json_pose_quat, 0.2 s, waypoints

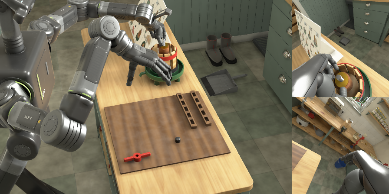R 457 -204 514, 7 -5 -100, 99 9 7, 96, tips 15 -12 123, 21 106 124, 4 106 125, -13 107 122, -28 104 102. L 498 533 189, 29 -18 -94, -14 -98 15, 30, tips 16 -16 107, 16 -78 108, 7 -44 71, -10 -42 62, -21 -39 56. Base. Camera 524 -1361 1357, -5 79 -62, 100 4 -4
{"right": {"position": [0.457, -0.204, 0.514], "rotation": [0.045, 0.673, 0.738, 0.004], "gripper": 0.096, "thumb": [0.015, -0.012, 0.123], "index": [0.021, 0.106, 0.124], "middle": [0.004, 0.106, 0.125], "ring": [-0.013, 0.107, 0.122], "little": [-0.028, 0.104, 0.102]}, "left": {"position": [0.498, 0.533, 0.189], "rotation": [0.084, 0.983, -0.056, 0.153], "gripper": 0.030, "thumb": [0.016, -0.016, 0.107], "index": [0.016, -0.078, 0.108], "middle": [0.007, -0.044, 0.071], "ring": [-0.010, -0.042, 0.062], "little": [-0.021, -0.039, 0.056]}, "base": [0.000, 0.000, 0.000]}

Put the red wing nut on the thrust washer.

{"right": {"position": [0.457, -0.205, 0.514], "rotation": [0.046, 0.675, 0.736, 0.007]}, "left": {"position": [0.498, 0.532, 0.214], "middle": [0.007, -0.044, 0.073], "ring": [-0.010, -0.041, 0.064], "little": [-0.021, -0.039, 0.059]}}
